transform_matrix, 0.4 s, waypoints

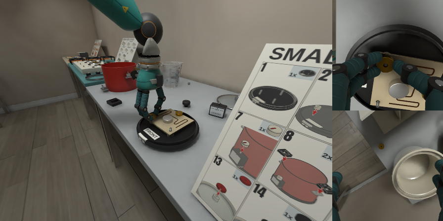R 440 -375 300, 0 0 -100, 71 71 0, 126, tips 0 -75 146, 12 74 147, -12 74 147. L 455 307 56, -1 0 -100, 100 -9 -1, 15, tips 0 15 144, 12 -15 146, -12 -17 146. Base. Head 36 29. Camera 182 53 271, 71 51 -48, 59 -81 0
right matrix: -0.705 0.709 -0.002 0.440 0.709 0.705 -0.001 -0.375 0.001 -0.002 -1.000 0.300; gripper: 0.126; thumb: 0.000 -0.075 0.146; index: 0.012 0.074 0.147; middle: -0.012 0.074 0.147
left matrix: 0.090 0.996 -0.008 0.455 0.996 -0.090 0.001 0.307 0.000 -0.008 -1.000 0.056; gripper: 0.015; thumb: 0.000 0.015 0.144; index: 0.012 -0.015 0.146; middle: -0.012 -0.017 0.146
base: 0.000 0.000 0.000
head: 0.626 0.505

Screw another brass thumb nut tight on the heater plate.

right matrix: -0.705 0.709 -0.003 0.440 0.709 0.705 -0.001 -0.375 0.001 -0.003 -1.000 0.300
left matrix: 0.872 0.490 -0.007 0.454 0.490 -0.872 -0.007 0.304 -0.010 0.003 -1.000 0.056; gripper: 0.000; thumb: 0.000 0.003 0.139; index: 0.012 -0.005 0.142; middle: -0.012 -0.007 0.142
head: 0.625 0.505
